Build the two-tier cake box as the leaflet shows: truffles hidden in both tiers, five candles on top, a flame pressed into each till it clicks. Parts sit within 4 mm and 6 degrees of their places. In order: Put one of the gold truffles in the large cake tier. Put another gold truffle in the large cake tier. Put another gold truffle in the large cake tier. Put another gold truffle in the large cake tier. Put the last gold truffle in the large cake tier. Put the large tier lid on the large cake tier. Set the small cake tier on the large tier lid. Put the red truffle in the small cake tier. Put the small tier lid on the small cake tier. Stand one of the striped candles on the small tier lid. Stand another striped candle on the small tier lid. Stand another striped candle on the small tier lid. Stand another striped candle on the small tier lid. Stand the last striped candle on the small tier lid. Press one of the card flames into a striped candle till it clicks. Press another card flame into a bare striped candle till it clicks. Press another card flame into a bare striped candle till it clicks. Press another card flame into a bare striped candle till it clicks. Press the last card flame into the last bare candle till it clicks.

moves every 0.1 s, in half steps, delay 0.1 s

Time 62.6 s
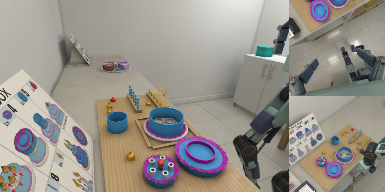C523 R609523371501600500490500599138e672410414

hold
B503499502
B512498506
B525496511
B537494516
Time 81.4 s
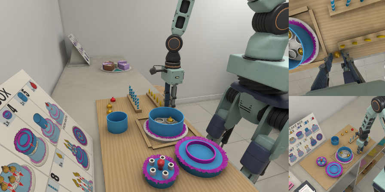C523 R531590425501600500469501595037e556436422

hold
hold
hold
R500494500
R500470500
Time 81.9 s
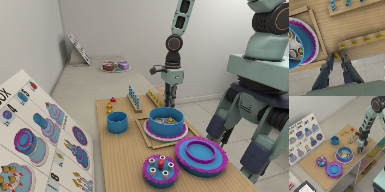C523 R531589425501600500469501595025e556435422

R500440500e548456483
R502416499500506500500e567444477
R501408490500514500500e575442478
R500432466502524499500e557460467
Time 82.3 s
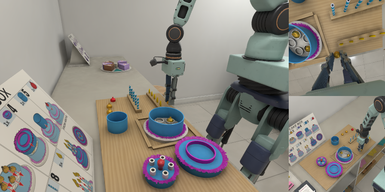C523 R531578425500600500470501596025e565427420

R499468439502532499500e533486452
R499494423502536499500e517502443
R501504418500538500500e509508441
R501510418500538500500
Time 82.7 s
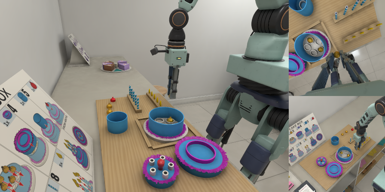C523 R531569414500600500492500600025e574422411

R500512416500536500500
R500510416498536501500
R503508421498534501500
R502506436498522501500
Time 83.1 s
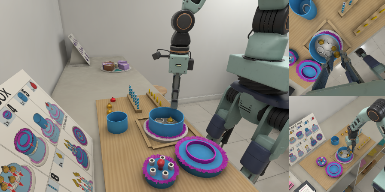C523 R531571396500600500520499598025e576425398

R501506452500510500500
R500504475
hold
R498500501
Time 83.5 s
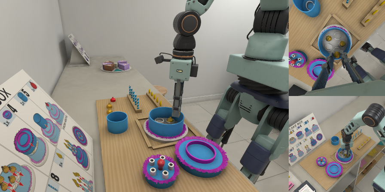C523 R531572385500600501531499595025e577428390

hold
R500504500
R500524500
R500546500
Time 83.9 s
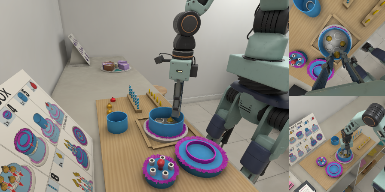C523 R531572385500600500531500595025e577428390

R498552501
R499542503498502501500
R501530502
R501520502500500500500
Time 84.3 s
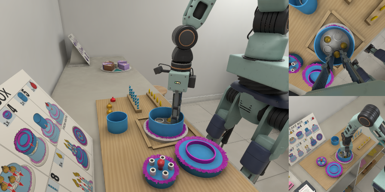C523 R531582385500600500531500595025e570434389

hold
R499502498
hold
hold
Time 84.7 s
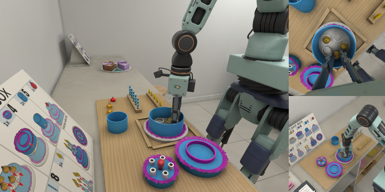C523 R531585385500600500531500595025e568435389

R500500500500500500503
hold
R500494500
R500468500
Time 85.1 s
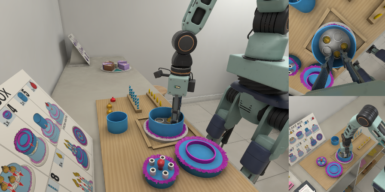C523 R530584385500600500531500595028e568435389

R501434502
R501408502500502500500
R491400505500506500500
R466418521500512500500
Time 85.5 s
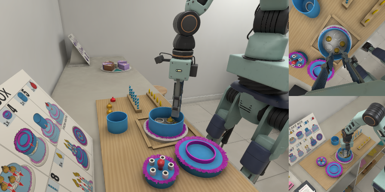C523 R530569386500600500533500595028e577427391

R439446538502518499500
R416482550501524497500
R410514556500524500500
R407530559500524500500
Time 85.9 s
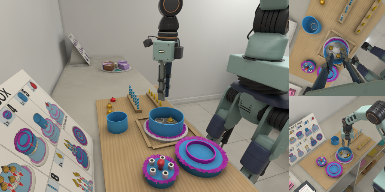C523 R517560394501600500546500589028e578425395

R408532556500524500500
R408532556501524502500
R406532557501524502500
R406530557501526502500
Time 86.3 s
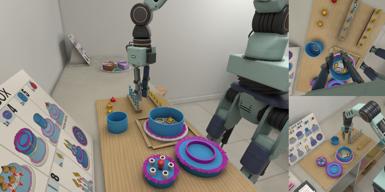C523 R497567406501600500561499579028e562436397

R408530556499526503500
R411530555499524503500
R410530557499522503500
R411532555501520502500
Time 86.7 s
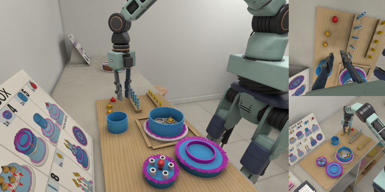C523 R477574419501600500575499566028e548451403

R418534551501516502500
R443532533499510503500
R464528522
R483516507
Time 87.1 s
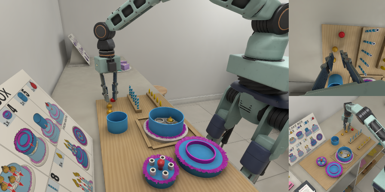C523 R462581429501600500581499558028e538469411

R494506501
R499500498501500502500
hold
R500502500500500500508
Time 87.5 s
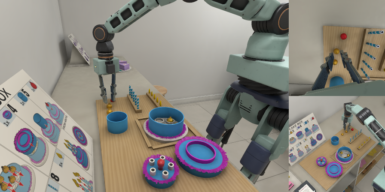C523 R461582429501600500581500558028e536472413

R500516500
R498530501
R498536501
R498530501501500502500e496520493
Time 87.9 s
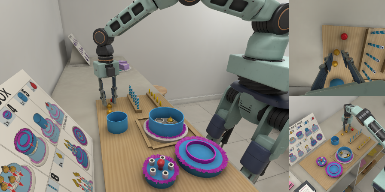C523 R460587429501600500581500559036e535476413

R500518500
hold
hold
hold
R502500499500500500487
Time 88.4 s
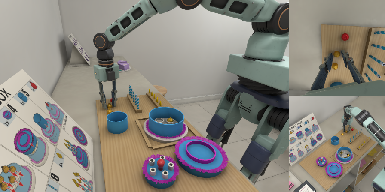C523 R460590429500600500581500558036e535477412

hold
R500500500
hold
R500484500
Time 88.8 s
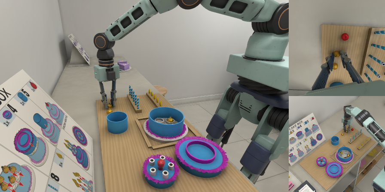C523 R460590429500600500581500558025e535477412

R500454500500500500497
R507426496
R522410486
R547424473
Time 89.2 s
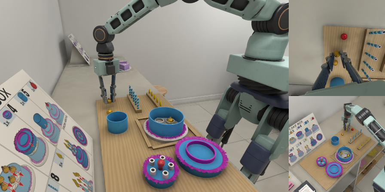C523 R461578428500600500581500558025e539466410

R570452458
R586482449
R593496445
R595502444
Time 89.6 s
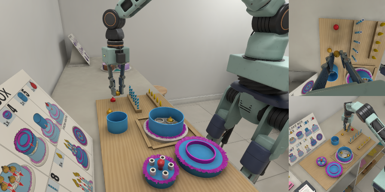C523 R474570421499600500581501558025e547452403

R595502444
R591502446
R593502445e554462466
R590502447e552466470
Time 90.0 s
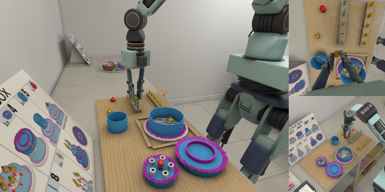C523 R495570408499600500581501558025e559440396

R584504450499500498500e548470476
R573506458
R555510471
R529508482
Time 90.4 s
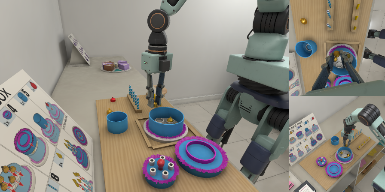C523 R513571397499600500581501558025e570433390

R511506492
hold
hold
hold
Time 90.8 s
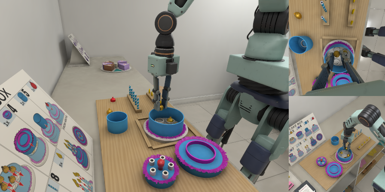C523 R517572395500600500581500558025e571433389

R500524500
R500548500
R500554500
R499544498
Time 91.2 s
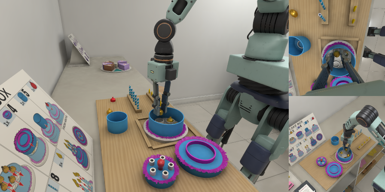C523 R517579395500600500581500558025e568436388

R500530500
R500518500
R502510499
hold
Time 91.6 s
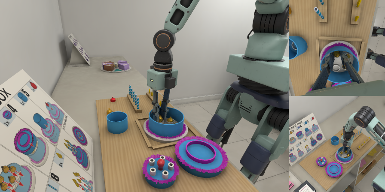C523 R517585395500600500581500558025e564440388

hold
hold
R500500500500500500503
hold
R500482500
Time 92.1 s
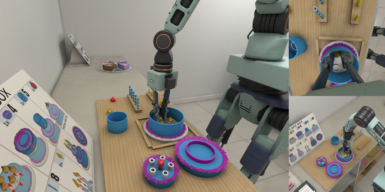C523 R517585395500600500581500558026e564440388

R500452500
R498424501500502500500
R496404502500504500500
R476420511501512497500
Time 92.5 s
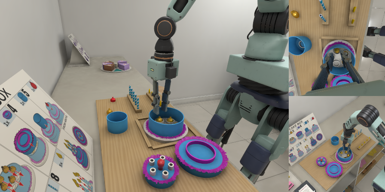C523 R517573395500600500582501558028e569435389

R442462522501524497500
R411502532502530499500
R402524537500532500500
R401530540500532500500
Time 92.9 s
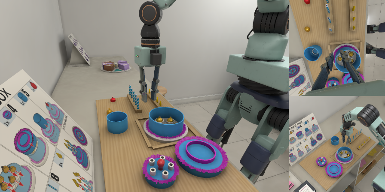C523 R503566400501600500591499542028e569435390

R403534539500532500500
R402534537499532503500
R405532538499530503500
R406532537501530502500
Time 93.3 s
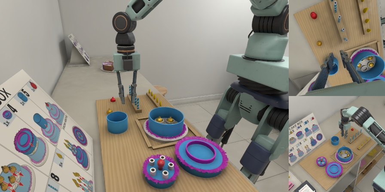C523 R480574410501600500599499517028e550455393

R408532536501528502500
R428532527499520503500
R451532519
R475524509499502503500
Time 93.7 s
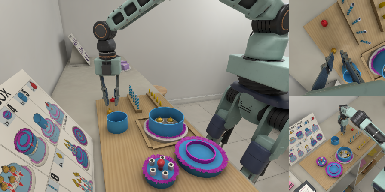C523 R464581416502600500600498502028e540471400

R490512503
R497502499
hold
hold
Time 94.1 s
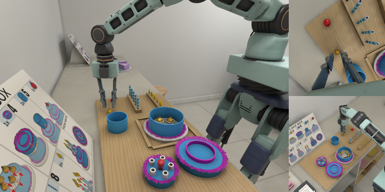C523 R463582416501600500600499502028e539473401

R500516500500500500508
R500532500
R500536500
R500528500
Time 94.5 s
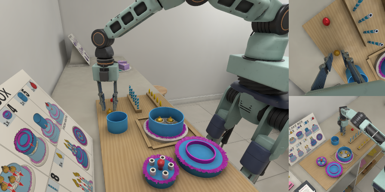C523 R463588416501600500600499502036e538476401

R500516500499500503500
hold
hold
hold
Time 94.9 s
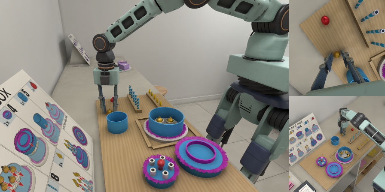C523 R463590416500600500600500502036e538477401

R500500500500500500487
hold
hold
hold
R500494500
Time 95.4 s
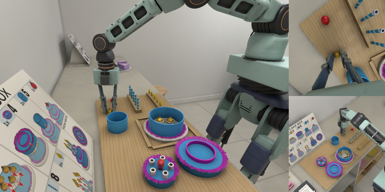C523 R463590416500600500600500502026e538477401

R500468500
R504442498500500500497e512466489
R524432485
R551440468
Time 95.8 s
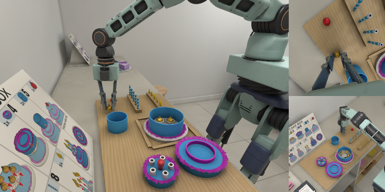C523 R463583416500600499600500502025e539472400

R574460456502502499500
R588484448
R592496444
R591496442
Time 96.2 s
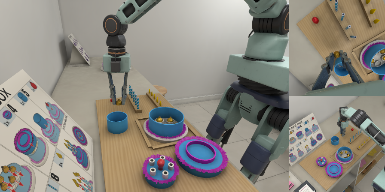C523 R478574407499600500600501501025e550457391

R592494444
R592494444499502498500
R590494444
R590494444
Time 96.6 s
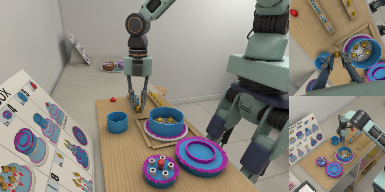C523 R498573395499600500600501500025e563445383

R587494446
R582496449
R561498462
R544498472
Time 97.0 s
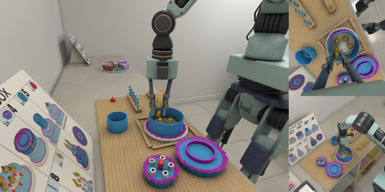C523 R516572383499600500600501500025e576437378

R522498486
hold
hold
hold
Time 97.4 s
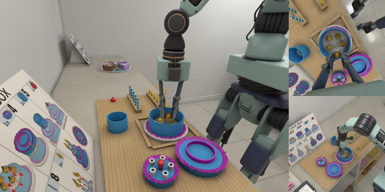C523 R522572379500600500600500500025e580435376

R500526500e488518486
R500550500e475532484
R499552498
R499542498499502498500
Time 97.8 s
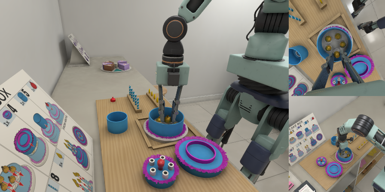C523 R522577379500600500600500500025e577439374

R500530500500502500500
R500522500
hold
hold
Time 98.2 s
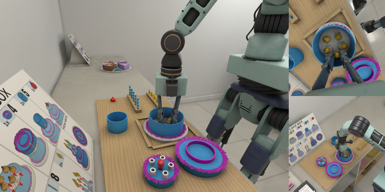C523 R522585379501600500600499499025e573444373

hold
hold
R500500500500500500503
hold
R500486500
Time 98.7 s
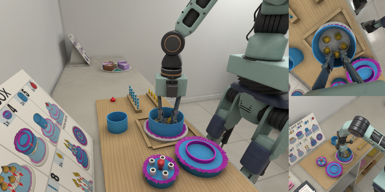C523 R522585379500600500600500499028e573444373

R500458500
R500444500
R500448500
R498464501
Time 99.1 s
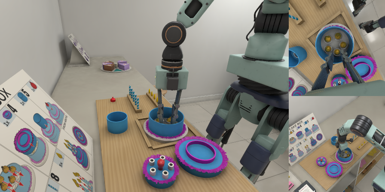C523 R522577379500600500600500499028e577439374

R500484500
hold
hold
hold
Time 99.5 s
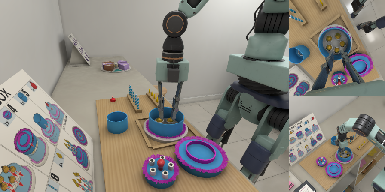C523 R522572379500600500600500499028e580436375

R516500480500500500540
R534500457500502500540
R546500437500502500540
R552502429500500500540
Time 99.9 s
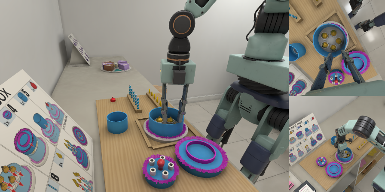C523 R527573373500600500600500498043e583436374

R557504424500500500540
R556508427500502500535
R550518432
R542528443
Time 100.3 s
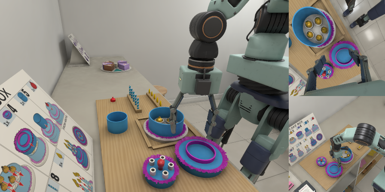C523 R538574357500600500600500497097e593436367

R527534462
R513532482
R504520495
hold
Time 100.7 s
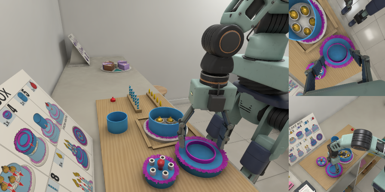C523 R543581350500600500600500497098e595441362

hold
R500498500
hold
hold
R500514500
